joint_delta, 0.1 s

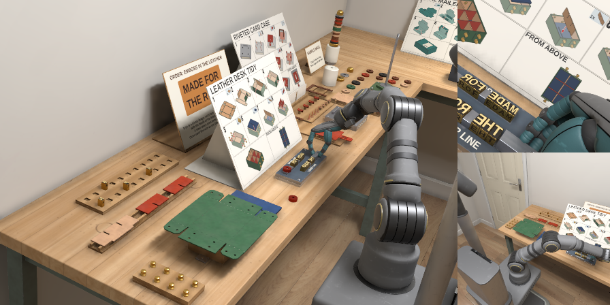R joints 63 38 3 76 39 64 -70, 395 -369 35, -3 26 -96, 100 -4 -4, 9, tips 12 27 104, 18 49 105, 4 49 105. Torso joints 404. Base. Camera -92 1316 887, 37 -81 -46, -87 -47 12

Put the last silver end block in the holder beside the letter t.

R526531521466515547444491t503515495i499492497m500495498 B500500500
